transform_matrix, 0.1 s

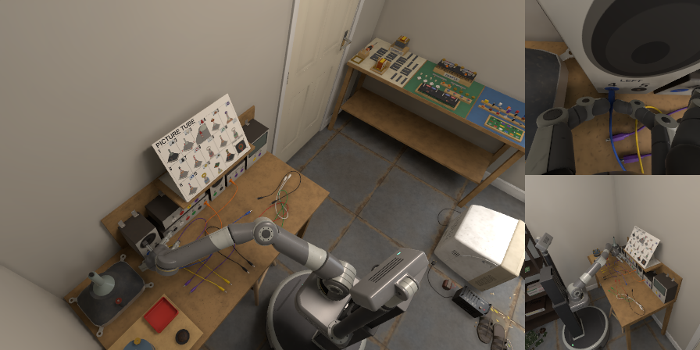R 781 440 46, 61 -1 -79, -2 -100 -1, 4, tips 0 -16 158, 30 126 155, 0 11 160, -30 124 158. Camera 117 593 1460, 33 -49 -81, -77 -63 7
matrix: 0.790 -0.021 0.613 0.781 -0.021 -1.000 -0.007 0.440 0.613 -0.008 -0.790 0.046; gripper: 0.004; thumb: 0.000 -0.016 0.158; index: 0.030 0.126 0.155; middle: 0.000 0.011 0.160; ring: -0.030 0.124 0.158

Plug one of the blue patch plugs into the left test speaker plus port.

matrix: 0.786 -0.026 0.617 0.789 -0.025 -1.000 -0.011 0.435 0.617 -0.006 -0.787 0.046; gripper: 0.000; thumb: 0.000 0.006 0.142; index: 0.030 0.127 0.156; middle: 0.000 -0.022 0.132; ring: -0.030 0.126 0.156
